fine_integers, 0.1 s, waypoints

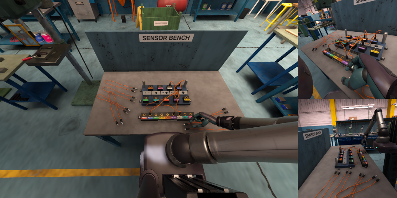R 227 -138 124, -25 66 -71, 93 36 0, 11, tips 15 29 124, 15 65 125, 7 43 74, -10 40 66, -21 39 59. Base. Head 0 57. Camera 10 152 763, 54 0 -84, 0 -100 0
22724,-13765,12434,-13753,-20097,-5734,1050,1535,2862,12403,1546,6526,12520,651,4298,7382,-986,4023,6596,-2135,3938,5927,0,0,0,0,10002

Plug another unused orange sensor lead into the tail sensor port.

22036,-15087,6547,-16813,-18266,-6911,1144,1580,2836,12401,1576,6578,12506,642,4337,7336,-992,4054,6533,-2067,3959,5940,24,68,8,30,9991
